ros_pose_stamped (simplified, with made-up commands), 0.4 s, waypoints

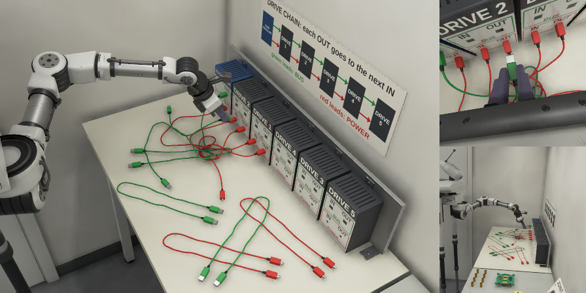R 850 208 128, 51 -3 -86, -4 -100 1, 14. Base. Camera 337 -820 1053, 32 66 -68, 90 -43 1
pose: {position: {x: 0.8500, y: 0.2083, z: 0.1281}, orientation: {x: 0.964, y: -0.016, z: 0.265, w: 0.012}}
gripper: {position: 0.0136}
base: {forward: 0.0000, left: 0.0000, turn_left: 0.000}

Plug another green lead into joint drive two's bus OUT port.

pose: {position: {x: 0.8852, y: 0.2121, z: 0.1154}, orientation: {x: 0.964, y: 0.026, z: 0.266, w: -0.001}}
gripper: {position: 0.0000}
base: {forward: -0.0001, left: 0.0000, turn_left: 0.000}
